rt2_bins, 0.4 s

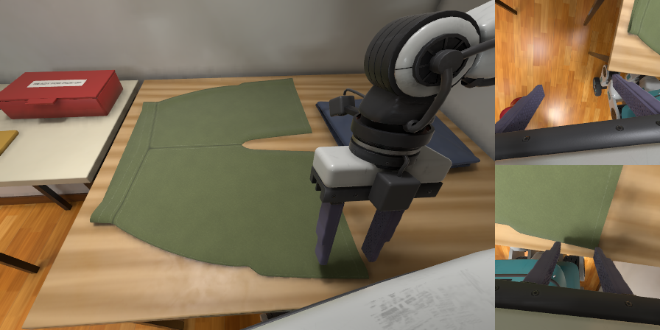R 205 -191 837, -31 7 -95, -22 -98 0, 62. L 289 428 1057, 4 -6 -100, 6 -100 6, 128. Base. Head -16 50. Camera 144 -21 1161, 62 -18 -77, -27 -96 0

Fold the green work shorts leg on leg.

0 128 128 128 128 128 128 132 128 139 91 101 121 144 0 128 128 128 128 128
